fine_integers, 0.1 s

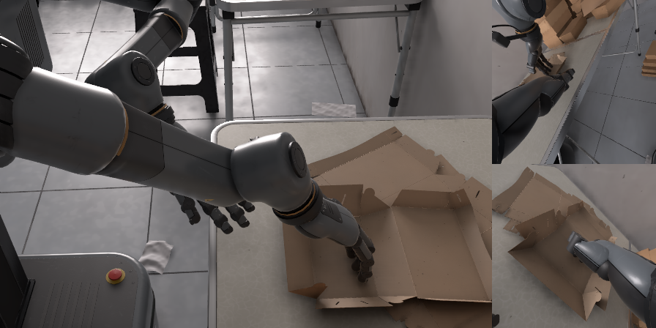R 562 -231 27, -13 -2 -99, 98 11 -13, 0, tips 58 90 68, 29 106 123, 6 106 124, -18 107 121. L 365 -116 26, 2 -1 -100, -80 61 -2, 28, tips 59 -103 74, 33 -143 97, 6 -153 101, -22 -144 97. Camera 438 -747 668, 3 75 -66, 100 -4 0
56194,-23097,2722,-20277,-22785,1528,0,5824,9029,6763,2906,10600,12348,560,10603,12428,-1797,10681,12107,36503,-11567,2627,-13894,28046,-193,2821,5878,-10314,7381,3333,-14289,9677,560,-15280,10146,-2188,-14422,9673

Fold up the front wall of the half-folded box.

56082,-23175,2414,-20214,-22699,1663,58,5783,8996,6779,2905,10593,12351,560,10697,12462,-1797,10676,12109,37312,-11600,1814,-13897,28049,-184,2776,5831,-10334,7380,3322,-14306,9679,560,-15291,10133,-2137,-14379,9690
